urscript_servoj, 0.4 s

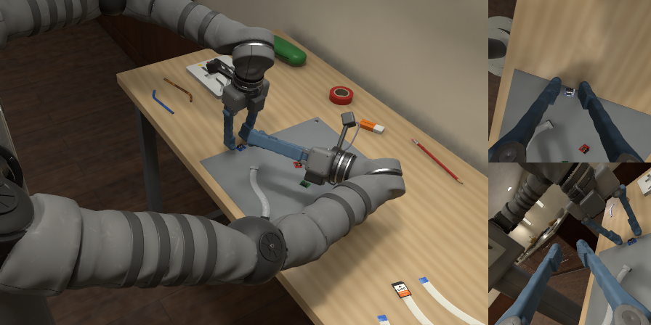R joints 59 8 -51 35 -95 132 -110, 543 20 129, -56 83 -1, 67 44 -60, 26. L joints 84 28 -96 85 -132 109 128, 567 160 24, -5 15 -99, 96 27 0, 31. Camera 110 -704 799, 36 66 -66, 89 -46 3
servoj([1.0379, 0.1479, -0.8816, 0.6190, -1.6623, 2.3111, -1.9127]) # right
rq_move(201) # right
servoj([1.4653, 0.4822, -1.6723, 1.4774, -2.3042, 1.9024, 2.2381]) # left
rq_move(192) # left

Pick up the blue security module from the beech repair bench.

servoj([1.0328, 0.1515, -0.8759, 0.6286, -1.6600, 2.3024, -1.9021]) # right
servoj([1.4553, 0.4765, -1.6734, 1.4628, -2.3068, 1.8922, 2.2357]) # left
rq_move(204) # left
